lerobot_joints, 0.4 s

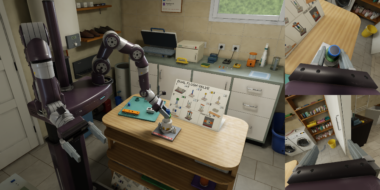R joints 31 -5 46 127 -24 -61 -169, 448 -332 1277, 94 -16 -31, -20 -98 -10, 94. L joints 43 27 82 67 150 42 3, 412 411 983, 69 19 -69, 26 -97 0, 44. Torso joints 925. Base. Camera 874 -706 1746, -45 77 -45, 86 50 -1
{"right_j1.pos": 31.3, "right_j2.pos": -4.8, "right_j3.pos": 45.7, "right_j4.pos": 126.9, "right_j5.pos": -23.7, "right_j6.pos": -60.7, "right_j7.pos": -169.1, "right_grip.pos": 100, "left_j1.pos": 42.6, "left_j2.pos": 26.8, "left_j3.pos": 81.7, "left_j4.pos": 67.2, "left_j5.pos": 150.4, "left_j6.pos": 42.3, "left_j7.pos": 2.9, "left_grip.pos": 47, "t1.pos": 924.8, "forward.pos": 0.0, "left.pos": 0.0, "turn_left.pos": 0.0}

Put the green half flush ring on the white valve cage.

{"right_j1.pos": 31.3, "right_j2.pos": -4.8, "right_j3.pos": 45.7, "right_j4.pos": 126.9, "right_j5.pos": -23.6, "right_j6.pos": -60.7, "right_j7.pos": -169.1, "right_grip.pos": 100, "left_j1.pos": 42.7, "left_j2.pos": 27.1, "left_j3.pos": 81.7, "left_j4.pos": 67.0, "left_j5.pos": 150.2, "left_j6.pos": 42.3, "left_j7.pos": 2.7, "left_grip.pos": 36, "t1.pos": 924.8, "forward.pos": 0.1, "left.pos": 0.0, "turn_left.pos": 0.0}
